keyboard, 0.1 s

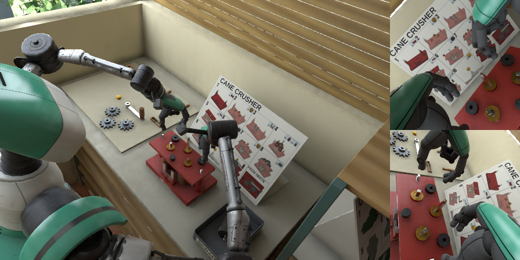R 90 666 604, -3 100 -3, -2 3 100, 48, tips 15 16 125, 23 78 125, 6 78 125, -10 40 66, -21 39 60. L -18 662 720, -3 100 -4, -92 -4 -39, 48, tips 15 -15 124, 24 -78 125, 6 -78 125, -10 -40 66, -21 -39 60. Base. Camera 846, 6 68 73, 100 -9 0

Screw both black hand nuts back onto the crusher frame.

R> a1 f1 w3 i1 q3 L> d2 s1 e1
